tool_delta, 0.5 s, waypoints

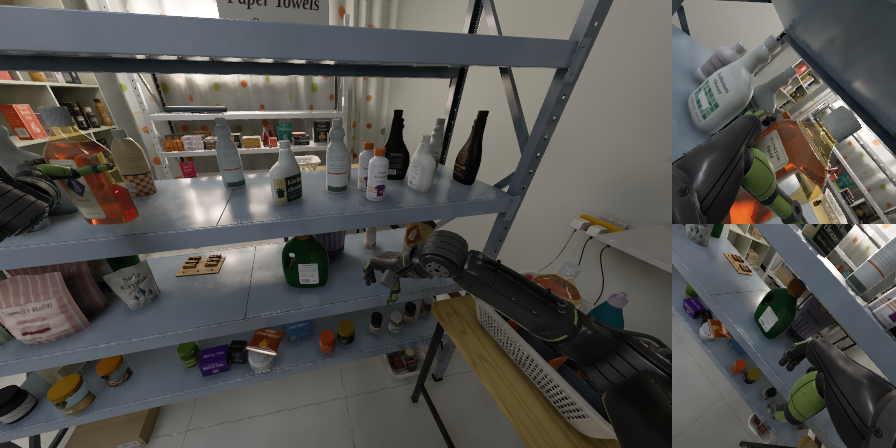R 111 420 403, -3 100 8, -52 -8 85, 56, tips 15 11 124, 24 82 125, 6 83 125, -10 40 66, -22 39 59. L -579 136 511, 13 -1 99, 99 0 -13, 96, tips 15 35 108, 21 -127 109, 4 -128 109, -12 -129 106, -30 -124 85. Base. Head -7 30. Camera 1434, 0 50 87, 100 0 0

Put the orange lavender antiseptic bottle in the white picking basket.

R500500500500500500499t500500500i500500500m500500500r500500500l501500499 L500499499t500494505i500505504m500504504r500505504l501505505 B500500500
